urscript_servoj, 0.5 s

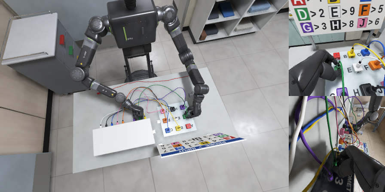R joints 62 39 -94 90 -1 -15 5, 574 -88 47, 84 -1 -54, 1 100 -1, 3, tips 14 34 124, 16 59 126, 7 45 63, -10 43 56, -22 42 51. L joints 33 25 -11 72 48 -57 19, 615 256 51, 9 -54 -84, -98 -17 0, 2, tips 17 -35 124, 17 -60 127, 7 -45 62, -10 -43 56, -22 -41 51. Torso joints 350. Base. Camera 770 -49 1003, -36 3 -93, 19 98 -5
servoj([1.0836, 0.6835, -1.6418, 1.5771, -0.0243, -0.2537, 0.0861]) # right
rq_move(247) # right
set_thumb([0.014, 0.034, 0.124]) # right
set_index([0.016, 0.059, 0.126]) # right
set_middle([0.007, 0.045, 0.063]) # right
set_ring([-0.010, 0.043, 0.056]) # right
set_little([-0.022, 0.042, 0.051]) # right
servoj([0.5712, 0.4322, -0.1991, 1.2489, 0.8416, -0.9940, 0.3348]) # left
rq_move(249) # left
set_thumb([0.017, -0.035, 0.124]) # left
set_index([0.017, -0.060, 0.127]) # left
set_middle([0.007, -0.045, 0.062]) # left
set_ring([-0.010, -0.043, 0.056]) # left
set_little([-0.022, -0.041, 0.051]) # left
set_torso([0.350])
set_base([0.000, 0.000, 0.0000])

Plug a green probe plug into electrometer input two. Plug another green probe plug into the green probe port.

servoj([1.0202, 0.7309, -1.6066, 1.6834, -0.0691, -0.3126, 0.0821]) # right
rq_move(234) # right
set_thumb([0.016, 0.031, 0.124]) # right
set_index([0.016, 0.063, 0.125]) # right
set_middle([0.007, 0.045, 0.065]) # right
set_ring([-0.010, 0.042, 0.058]) # right
set_little([-0.022, 0.041, 0.052]) # right
servoj([0.5748, 0.4313, -0.2007, 1.2478, 0.8394, -0.9976, 0.3388]) # left
rq_move(218) # left
set_thumb([0.016, -0.027, 0.124]) # left
set_index([0.015, -0.069, 0.126]) # left
set_middle([0.007, -0.044, 0.066]) # left
set_ring([-0.010, -0.041, 0.060]) # left
set_little([-0.021, -0.038, 0.054]) # left
set_base([0.000, 0.000, -0.0011])
